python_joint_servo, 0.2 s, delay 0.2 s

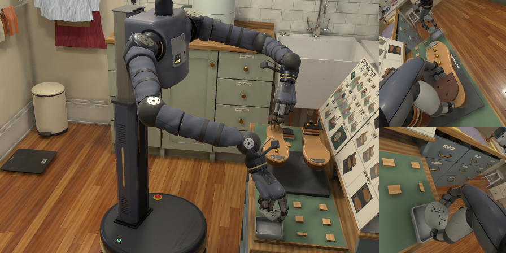R joints 61 54 -69 67 48 -54 50, 661 -475 84, 0 0 -100, 89 -46 0, 54, tips 15 11 124, 24 81 126, 7 80 125, -10 43 56, -22 42 51. L joints 77 24 -79 83 95 -60 -18, 548 -23 187, -12 -3 -99, -28 96 0, 53, tips 15 -13 124, 24 -80 125, 7 -80 125, -10 -43 56, -22 -42 51. Torso joints 709. Base. Camera 877 -1618 923, -36 82 -44, 91 41 3
right.servo_j([1.069, 0.936, -1.212, 1.164, 0.837, -0.934, 0.874])
right.gripper.move(0.054)
right.move_thumb(0.015, 0.011, 0.124)
right.move_index(0.024, 0.081, 0.126)
right.move_middle(0.007, 0.080, 0.125)
right.move_ring(-0.010, 0.043, 0.056)
right.move_little(-0.022, 0.042, 0.051)
left.servo_j([1.345, 0.414, -1.387, 1.447, 1.659, -1.048, -0.310])
left.gripper.move(0.053)
left.move_thumb(0.015, -0.013, 0.124)
left.move_index(0.024, -0.080, 0.125)
left.move_middle(0.007, -0.080, 0.125)
left.move_ring(-0.010, -0.043, 0.056)
left.move_little(-0.022, -0.042, 0.051)
torso.move(0.709)
base.move(0.000, 0.000, 0.000)

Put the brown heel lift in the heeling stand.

right.gripper.move(0.040)
right.move_thumb(0.016, 0.035, 0.120)
right.move_index(0.023, 0.070, 0.124)
right.move_middle(0.006, 0.067, 0.122)
right.move_little(-0.021, 0.041, 0.052)
left.servo_j([1.328, 0.412, -1.391, 1.439, 1.650, -1.036, -0.321])
left.gripper.move(0.038)
left.move_thumb(0.016, -0.032, 0.122)
left.move_index(0.023, -0.071, 0.124)
left.move_middle(0.007, -0.070, 0.123)
left.move_ring(-0.011, -0.042, 0.056)
left.move_little(-0.021, -0.041, 0.051)
